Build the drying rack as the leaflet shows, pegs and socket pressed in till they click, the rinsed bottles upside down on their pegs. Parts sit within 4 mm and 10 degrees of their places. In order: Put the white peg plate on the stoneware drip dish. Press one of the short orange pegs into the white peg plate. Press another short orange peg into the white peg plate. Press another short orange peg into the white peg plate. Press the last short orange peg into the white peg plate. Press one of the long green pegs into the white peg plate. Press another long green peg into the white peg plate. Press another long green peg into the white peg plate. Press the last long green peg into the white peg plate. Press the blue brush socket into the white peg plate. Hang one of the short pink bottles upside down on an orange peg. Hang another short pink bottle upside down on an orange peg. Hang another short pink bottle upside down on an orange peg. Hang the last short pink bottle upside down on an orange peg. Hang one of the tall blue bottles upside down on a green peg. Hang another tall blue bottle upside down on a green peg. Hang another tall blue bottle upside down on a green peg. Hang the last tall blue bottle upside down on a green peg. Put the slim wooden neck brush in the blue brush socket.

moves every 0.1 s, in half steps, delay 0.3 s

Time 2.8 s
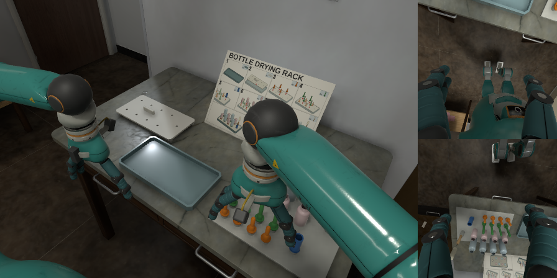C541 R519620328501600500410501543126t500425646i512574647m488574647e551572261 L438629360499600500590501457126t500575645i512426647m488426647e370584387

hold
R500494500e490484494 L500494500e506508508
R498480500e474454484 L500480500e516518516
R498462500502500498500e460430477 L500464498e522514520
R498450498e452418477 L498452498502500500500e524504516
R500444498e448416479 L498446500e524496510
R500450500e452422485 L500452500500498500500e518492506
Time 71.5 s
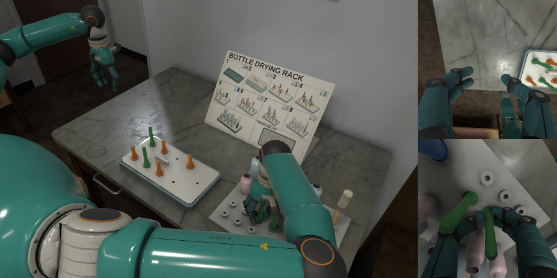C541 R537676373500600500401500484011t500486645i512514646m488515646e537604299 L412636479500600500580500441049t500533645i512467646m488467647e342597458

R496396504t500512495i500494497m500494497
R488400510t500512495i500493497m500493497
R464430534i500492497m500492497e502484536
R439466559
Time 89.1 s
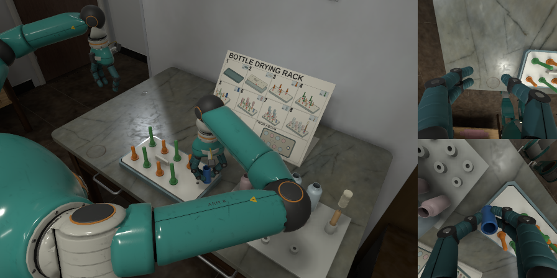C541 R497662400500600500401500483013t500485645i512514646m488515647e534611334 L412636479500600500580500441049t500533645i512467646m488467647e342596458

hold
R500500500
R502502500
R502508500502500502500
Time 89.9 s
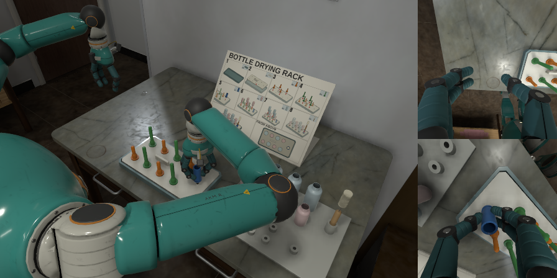C541 R492668404499600501401499483013t500485645i512514646m488515647e531615340 L412636479500600500580500441049t500533645i512467646m488467647e342596458

R502526498t500519491i500485494m500484493
R502522498t500522490i500483493m500482492e500502500
Rt500524488i500481492m500481491
Rm500481492
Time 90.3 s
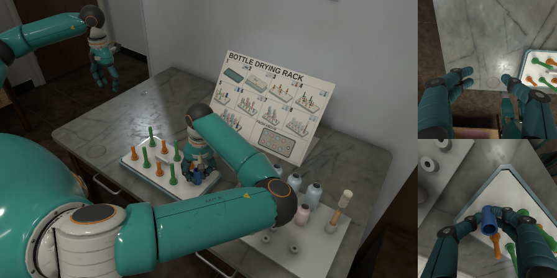C541 R492671404498600503401499483012t500485645i512514646m488515646e531617339 L412635478500600500580500441049t500533645i512467646m488467647e342596458

hold
Rt500518492i500486495m500485495
R500510498t500506498i500495499m500495499
R500506500t500499500i500501500m500501500
R502504500t500498500i500502500m500502500
R502494500t500497500i500503500m500503500
R500458500t500496500i500503500m500504500
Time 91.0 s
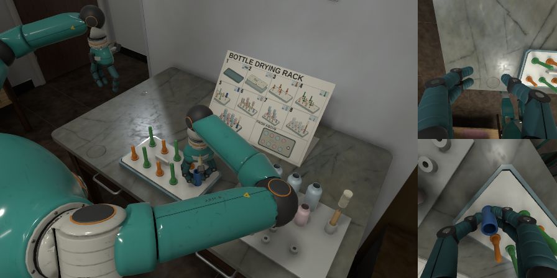C541 R492672404498600502401499483013t500484645i512514646m488516646e532617339 L412636478500600500580500441049t500533645i512467646m488467647e342596458

R498418502t500488500i500513500m500512500
R492400504i500511500m500510500
R478404506m500507500
R446434519498496502500m500502500
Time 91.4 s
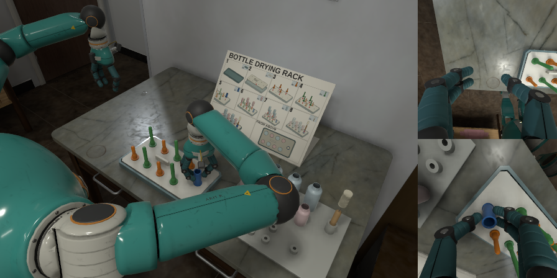C541 R492663404498600502401499483025t500479645i512520646m488522646e532612340 L412636479500600500580500441049t500533645i512467646m488467647e342596458

R414470529496494502500
R398492535496494502500e455494581
R398502533498494502500
R414518527498494502500
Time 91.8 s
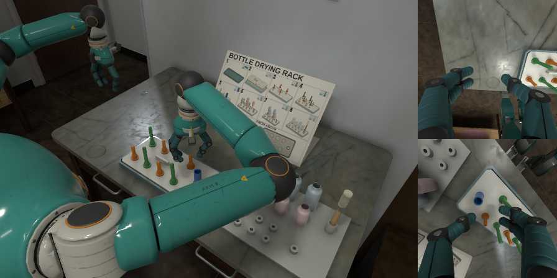C541 R481649408498600501402498481040t500471645i512528646m488528647e527606350 L412636478500600500580500441049t500533645i512467646m488467647e342596458

R438530521498496502500
R466522512
hold
hold
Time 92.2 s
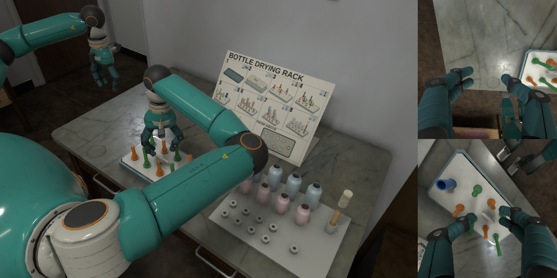C541 R463651413497600499403497477040t500471645i512528646m488528647e519606361 L412636479500600500580500441049t500533645i512467646m488467647e342596458

hold
R502524500t500503500i500496500m500496500
R504550500t500504500i500495500m500495500
R504560500t500504500m500495500
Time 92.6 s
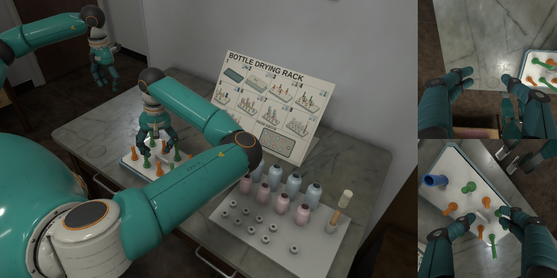C541 R461653414497600499403497477040t500471645i512528646m488528647e517608364 L412636479500600500580500441049t500533645i512467646m488467647e342596458

R502558500t500504500i500495500m500495500
R500558500t500504500i500495500m500495500
R500554500t500504500i500495500m500495500
R500544500t500504500i500495500m500495500
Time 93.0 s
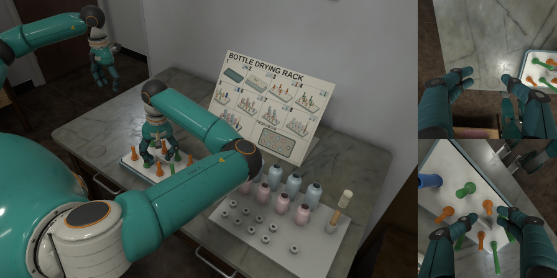C541 R461663414497600499403496477032t500474645i512524646m488524647e517613363 L412636479500600500580500441049t500533645i512467646m488467647e342596458

R500530500t500504500i500495500m500495500
R500516498t500504500i500495500m500495500
Rt500504500i500495500m500495500
Rt500504500i500495500m500495500
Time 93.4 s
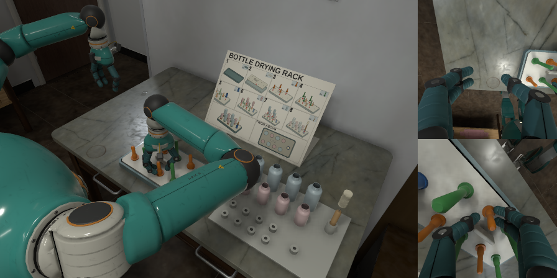C541 R461674414496600499403496477020t500480645i512517647m488517647e517620362 L412636479500600500580500441049t500533645i512467646m488467647e342596458

Rt500504501i500495500m500495500
Rt500504501i500495500m500500499
Rt500504500i500500499m500500499
Rt500506500
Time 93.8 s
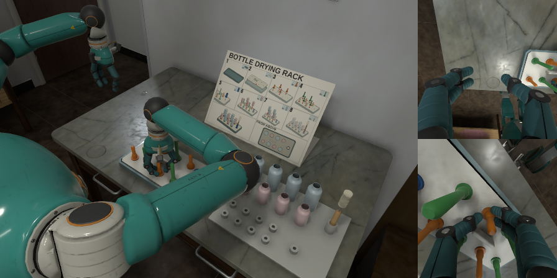C541 R461675414496600499403496477013t500484645i512513647m488515647e517621362 L412636479500600500580500441049t500533645i512467646m488467647e342596458

R502506502t500504498i500495498m500495499
R500512502t500507496i500491497m500491497
R500516500t500510495i500487496m500487496
R502520500
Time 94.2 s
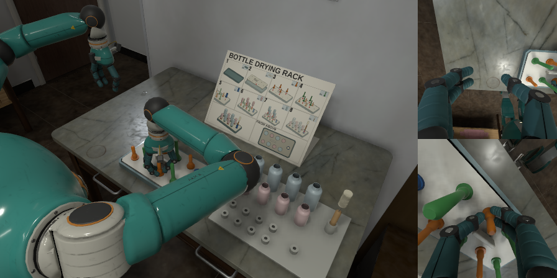C541 R461675414496600499403496477009t500488646i512513646m488515647e517621362 L412636479500600500580500441049t500533645i512467646m488467647e342596458

Ri500490497m500491497
R504520500500500498500t500511495
hold
hold
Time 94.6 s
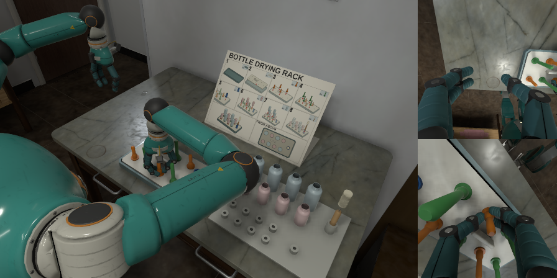C541 R461675414496600499403496477007t500488645i512510646m488513646e517621362 L412635478500600500580500441049t500533645i512467646m488467647e342596458

R504516502t500506498i500495499m500495499
R504512502t500500501i500500501m500500501
R504508502t500498500i500502500m500502500
R502498500t500497500i500503500m500503500
R502464502t500496500i500504500m500504500
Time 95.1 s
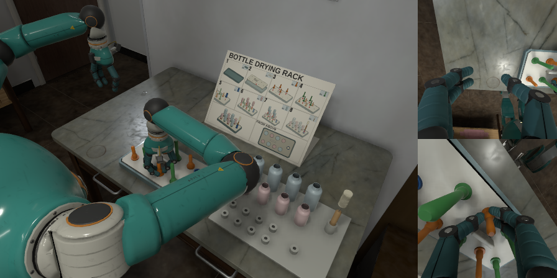C541 R461675414496600500403496477007t500487645i512511646m488513646e517621362 L412636478500600500580500441049t500533645i512467646m488467647e342596458

R502422502t500492500i500509500m500508500e504450508
R502398500t500484500i500517500m500516500
R504396498t500481500i500520501m500518501
R522424496498510500500
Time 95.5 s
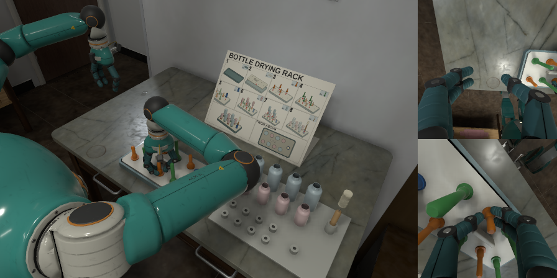C541 R462670414497600499403497477014t500484645i512514646m488516646e517616363 L412636479500600500580500441049t500533645i512467646m488467647e342596458

R542454491498524500500
R558480487498532500500
R568496485500536500500
R570506483500536498500
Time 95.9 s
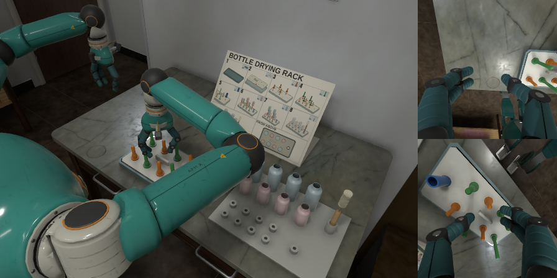C541 R464652414497600500402497480049t500466646i512532647m488533647e518608363 L412635479500600500580500441049t500533645i512467646m488467647e342596458

R570506483498536498500
R570506485498538498500
R570506485498538498500
R570504485500536498500e521490456
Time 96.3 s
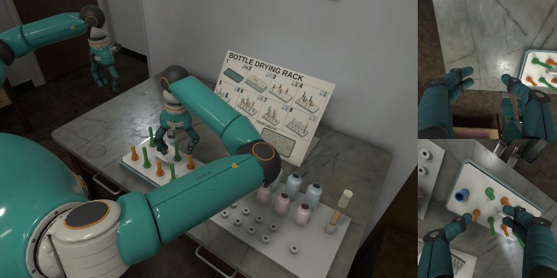C541 R478650411497600500400497506054t500464645i512535647m488535647e525606353 L412636479500600500580500441049t500533645i512467646m488467647e342596458

R570504485500536498500
R570504483498538498500
R570504483498538500500
R570506483500536498500
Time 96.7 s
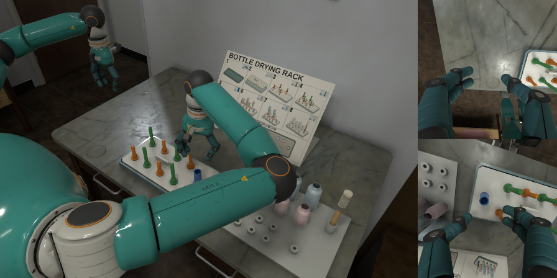C541 R493651408498600500406498534054t500464645i512535647m488535647e531605343 L412636479500600500580500441049t500533645i512467646m488467647e342596458

R570506485500536498500
R570506485500538498500
R568504485498536498500
R570504483498536498500
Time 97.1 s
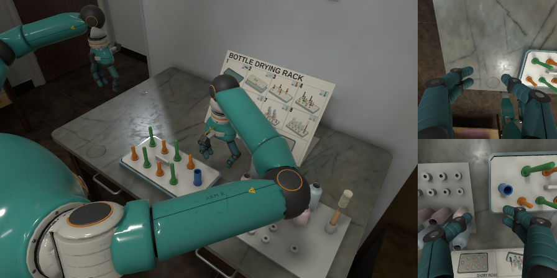C541 R509651404499600500420499560054t500464645i512535647m488535647e534605334 L412636479500600500580500441049t500533645i512467646m488467647e342596458

R566506483500534498500
R538504490500522498500
R512500498
R500500502500500500500
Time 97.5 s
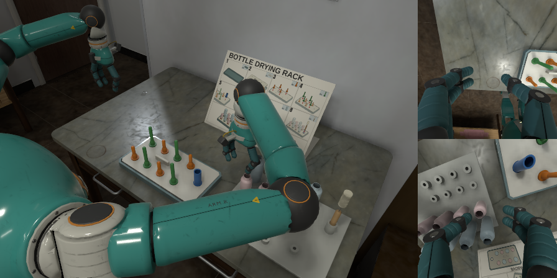C541 R526653401500600500443500582054t500464645i512535647m488535647e536605326 L412636479500600500580500441049t500533645i512467646m488467647e342596458

hold
R500504500t500504500i500496500m500495500
R500526500t500505500i500495500e500504498
R498550502t500505500i500495500m500495500e500514498
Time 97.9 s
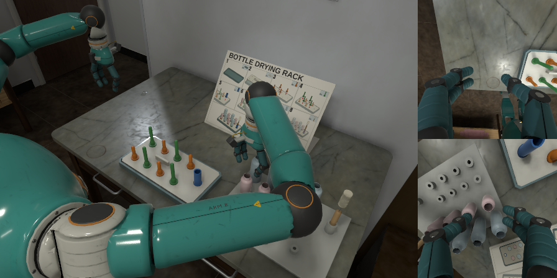C541 R529653400500600500448500585054t500464645i512535647m488535647e536605326 L412636479500600500580500441049t500533645i512467646m488467647e342596458

R498562502t500505500i500495500m500494500
R500562500t500505500i500495500m500494500
R500550498t500505500i500495500m500494500
R500534498t500505500i500495500m500494500
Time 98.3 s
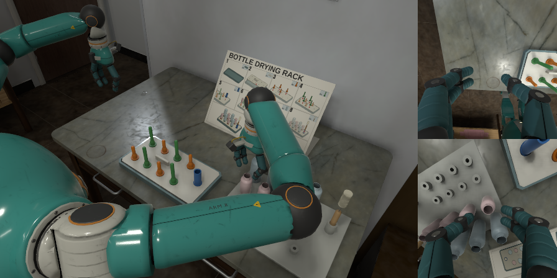C541 R529660400500600500448500585045t500468646i512531647m488530647e536608326 L412636479500600500580500441049t500533645i512467646m488467647e342596458

R500518500t500505500i500495500m500494500
Rt500505500i500495500m500494500
Rt500505500i500495500m500494500
Rt500503499i500498499m500497499
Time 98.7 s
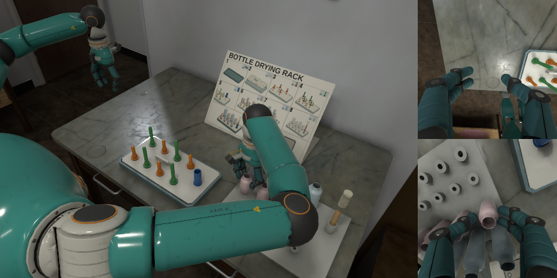C541 R529669400500600500448500585034t500473646i512526647m488524647e536611326 L412636479500600500580500441049t500533645i512467646m488467647e342596458

Rt500508497i500494498m500493497
Rt500514495i500490497m500489496
R498494500t500516494i500489496m500488496 L506500496498500496500t500505500i500496500m500496500
R492464502506498506500i500488496m500488496 L532498474488500482500i500495500m500495500
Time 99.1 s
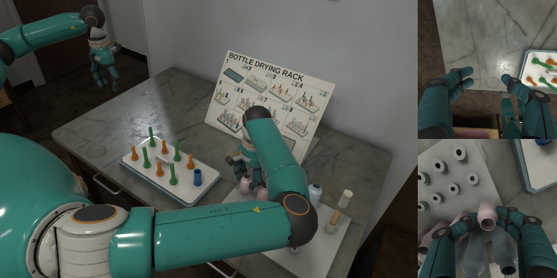C541 R529670400500600500448500585028t500476646i512522647m488521647e536611326 L412636479500600500580500441049t500533645i512467646m488467647e342596458

R486436504516496514500 L559496451476500466500
R482436504528494524500 L571496441471500460500
R478452504536492532500 L575496439469500458500
R474460506540490535500e503498434 L575496437469502458500
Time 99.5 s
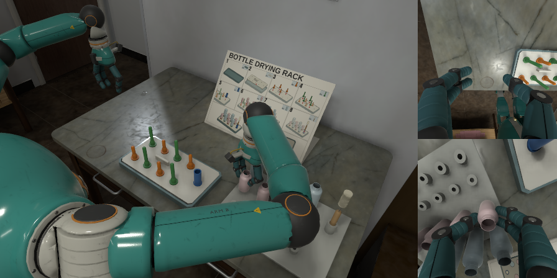C541 R527665401496600504447495585026t500478645i512522646m488520647e536610325 L417635474509599493580489441056t500537645i512464646m488464647e342597458

R472462508542490537500e501502438 L573498439469500458500
R472462508542490537500e499508444 L573498439469500458500
R472466506542490537500 L575500437469500458500
R472464508542490537500 L577496437469500456500
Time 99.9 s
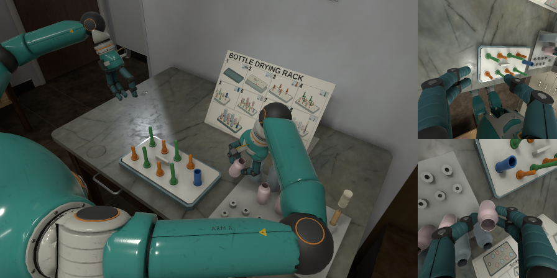C541 R520653403468589532448455572026t500478645i512521646m488520647e538608309 L436634459542585469568448449059t500538645i512463646m488463647e341605459

R470468508542490537500 L575500437467500456500e512562496
R468468508542490537500 L575500439469500458500
R470468508542490537500 L575500437469500458500
R470468510542490537500 L577502437469500458500
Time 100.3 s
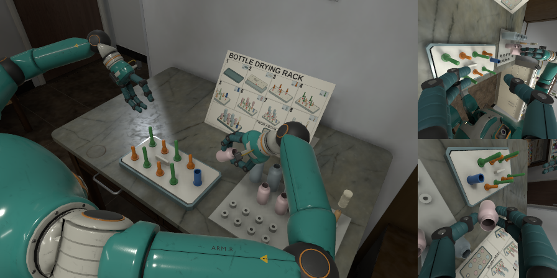C541 R514645404445566550459426553026t500478645i512521646m488520647e537612301 L451633446563563454550422463059t500538645i512463646m488463647e343614459

R468470510542490535500e478598504 L577500439469500458500
R468470510542490537500e462624518 L577502437469500458500
R470472508538492536500e452626531 L569500441471498460500
R482484504522494522500e464580524 L544500463482498476500
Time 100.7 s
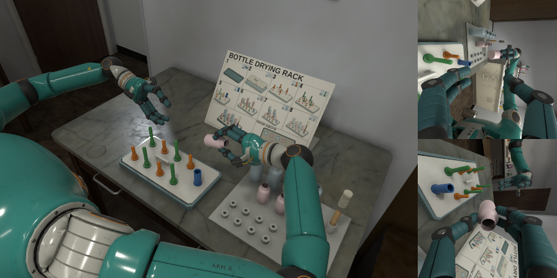C541 R505636407425524561483403518026t500478645i512521646m488520647e533630298 L471631430578523442519403486059t500538645i512463646m488463647e353637455

L514502488
R498498500 L500498498500500498500
R498500500500500500500
hold
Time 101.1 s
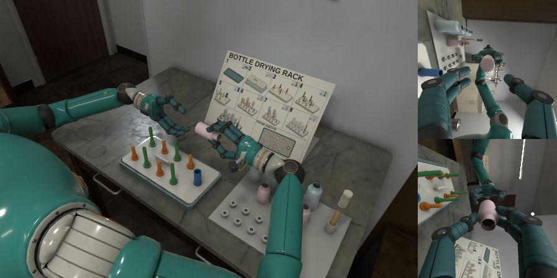C541 R501631408420500560500400500026t500478645i512521646m488520647e527647302 L481630422580500441500400500059t500538645i512463646m488463647e361650448

L504500500t500496500i500504500m500504500
L520500490500502498500i500505500m500505500
L538500480498506498500t500495500m500505500
L546500475498506498500t500496500i500505500m500505500
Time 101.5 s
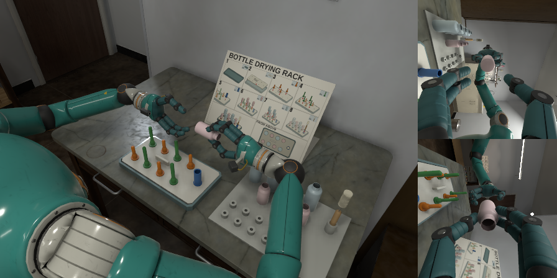C541 R501631408420500560500400500026t500478645i512521646m488520647e527648302 L481631422580500440500400500058t500538645i512463646m488463647e361651448

L546498475498504498500t500496500i500505500m500505500
L538498476t500496500i500505500m500505500
L532498476t500496500i500505500m500505500
L518500484t500496500i500505500m500505500
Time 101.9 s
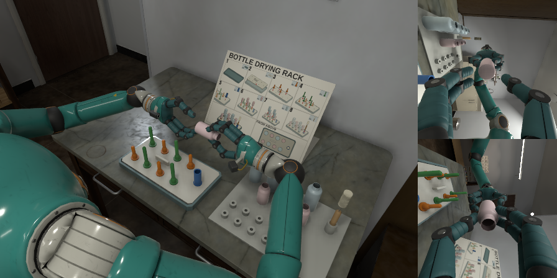C541 R501631408420500560500400500026t500478645i512521646m488520647e527648302 L489631417578498437498400501048t500533645i512468646m488468647e369652447

Lt500496500i500505500m500505500
Lt500496500i500505500m500505500
Lt500496500i500505500m500505500
Lt500496501i500505500m500506500
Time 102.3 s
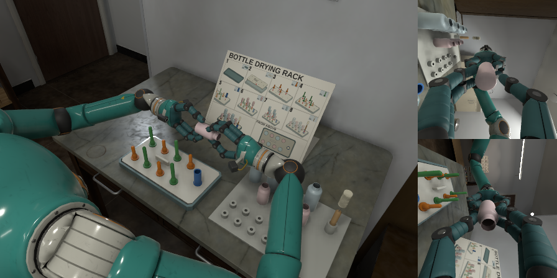C541 R501631408420500560500400500026t500478645i512521646m488520647e527648302 L495630413578498437498400501036t500528645i512475646m488475647e376652445

L500500500500502500500t500496501i500499500m500502500
Lt500499499i500502499m500503499
L502500500500500500500t500493497i500506498m500507498
Rt500511497i500492498m500490497 Lt500490496i500510497m500510497
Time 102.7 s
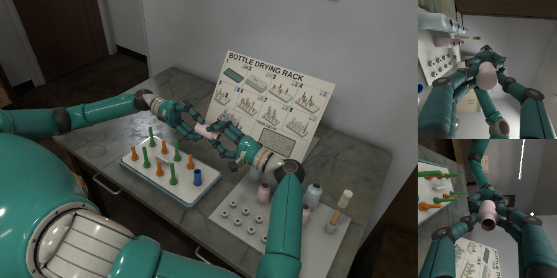C541 R501631408420500560500400500026t500478645i512521646m488520647e527647302 L494630413578498437498400501029t500524646i512478647m488478647e376652445

R498502500t500504499i500497499m500497499 Lm500509497
R498504500t500499500i500501500m500501500 L500502500m500509497
R500506500t500498500i500502500m500502500 L500504500t500490497
R504506498t500497500i500503500m500503500 L496504502502500502500
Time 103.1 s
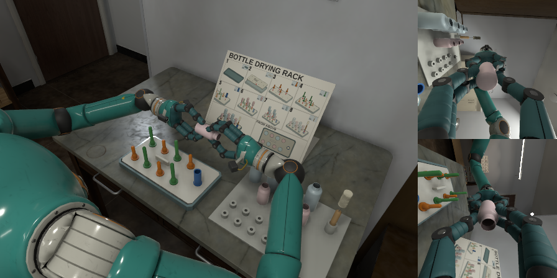C541 R501631408420500560500400500027t500477645i512522646m488520647e527648302 L495630413578498437498400501027t500523645i512479646m488479647e376652445

R522504484t500496500i500504500m500504500 L478502510508502506500
R542500467498500498500t500488500i500512500m500514500e496504486 L458500521514504514500t500489497i500509498m500509497
R550504463490502490500t500490500i500510500m500512500 L446500523524506524500
R546510471478504482500 L442500519534508530500t500488496m500510497
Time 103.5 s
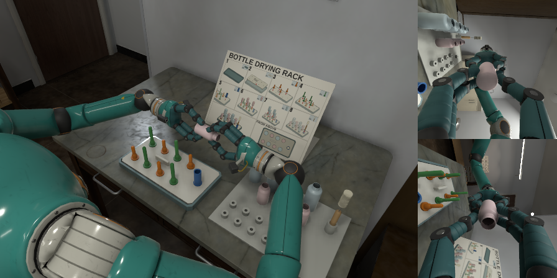C541 R503632407420500560500400500033t500474645i512525647m488524647e526648301 L493631414577501436500400499027t500523645i512479646m488480647e374650447

R542512479468508472500t500497500m500503500 L440500517538508534500t500486495i500511497m500511496
R536516486464508466500 L440502517538508536500m500512496
R534518488460508465500 L438502517538508536500
R536518488460510465500 L438502517538508536500
